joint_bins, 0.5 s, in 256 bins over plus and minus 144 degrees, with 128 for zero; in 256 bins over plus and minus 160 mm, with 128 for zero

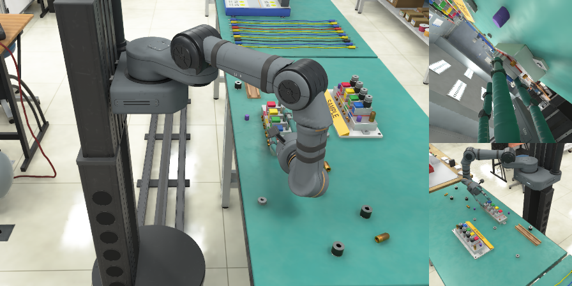R joints 39 4 81 93 15 103 -117, 440 -43 74, 1 99 -15, -1 -15 -99, 67. Torso joints 807. Base. Camera 165 -1079 759, 5 81 -58, 100 -5 3

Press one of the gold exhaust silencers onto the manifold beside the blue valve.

128 128 128 128 128 128 128 155 128 128 128 128
